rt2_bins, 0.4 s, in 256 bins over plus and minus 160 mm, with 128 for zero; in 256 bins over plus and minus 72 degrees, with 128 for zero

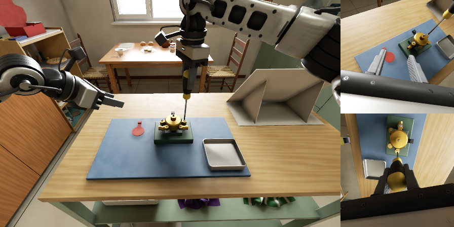R 526 -106 261, 0 1 -100, 96 26 0, 29. L 503 132 225, 51 -55 -67, -74 -68 0, 48. Base. Head -6 40. Camera 124 -8 478, 76 -8 -65, -10 -100 0

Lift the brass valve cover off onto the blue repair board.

0 128 128 128 128 128 38 211 128 128 128 128 128 128 144 128 128 128 128 128
